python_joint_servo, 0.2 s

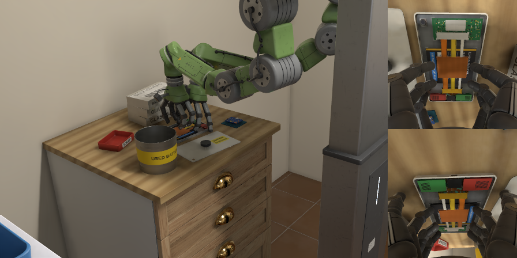R joints -26 8 31 65 52 -115 -107, 503 73 911, 4 28 -96, -99 13 0, 126, tips 19 -89 138, 18 90 139, -18 48 146, -18 -45 146. L joints -9 -8 60 51 46 -129 -133, 508 130 933, 0 0 -100, 99 -14 0, 59, tips 18 37 138, 18 -37 138, -18 -37 138, -18 37 138. Torso joints 809. Base. Camera -632 1231 1628, 63 -65 -41, -74 -67 -6
right.servo_j([-0.450, 0.135, 0.533, 1.128, 0.903, -1.999, -1.860])
right.gripper.move(0.126)
right.move_thumb(0.019, -0.089, 0.138)
right.move_index(0.018, 0.090, 0.139)
right.move_middle(-0.018, 0.048, 0.146)
right.move_ring(-0.018, -0.045, 0.146)
left.servo_j([-0.155, -0.148, 1.048, 0.891, 0.807, -2.250, -2.318])
left.gripper.move(0.059)
left.move_thumb(0.018, 0.037, 0.138)
left.move_index(0.018, -0.037, 0.138)
left.move_middle(-0.018, -0.037, 0.138)
left.move_ring(-0.018, 0.037, 0.138)
torso.move(0.809)
base.move(0.000, 0.000, 0.000)

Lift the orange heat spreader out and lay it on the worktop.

right.servo_j([-0.462, 0.144, 0.505, 1.114, 0.859, -1.966, -1.873])
right.move_index(0.018, 0.090, 0.138)
right.move_middle(-0.018, 0.039, 0.148)
right.move_ring(-0.018, -0.047, 0.147)
left.servo_j([-0.153, -0.133, 1.002, 0.893, 0.775, -2.199, -2.353])
left.move_thumb(0.018, 0.038, 0.138)
left.move_index(0.018, -0.038, 0.138)
left.move_middle(-0.018, -0.038, 0.138)
left.move_ring(-0.018, 0.038, 0.138)
torso.move(0.808)
